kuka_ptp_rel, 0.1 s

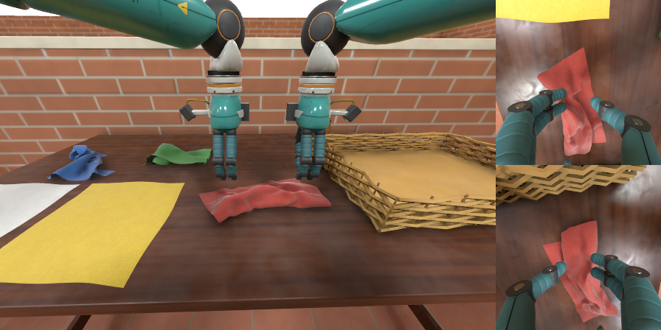R joints 88 43 -80 83 89 -80 -120, 516 -119 82, -1 0 -100, -100 5 1, 35, tips 0 -26 145, 12 26 146, -12 26 146. L joints 92 33 -82 77 -90 79 60, 512 39 83, 0 -1 -100, 100 -5 0, 35, tips 0 27 146, 12 -26 147, -12 -25 146. Torso joints 479. Base. Head 0 29. Camera 199 0 260, 88 0 -48, 0 -100 0

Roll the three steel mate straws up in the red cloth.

R: PTP_REL {A1 -0.16, A2 0.25, A3 0.29, A4 -1.19, A5 0.12, A6 0.15, A7 -1.47}
R: GRIP(35.5)
L: PTP_REL {A1 -0.06, A2 0.34, A3 0.13, A4 -1.22, A5 0.25, A6 0.13, A7 -1.59}
L: GRIP(35.2)
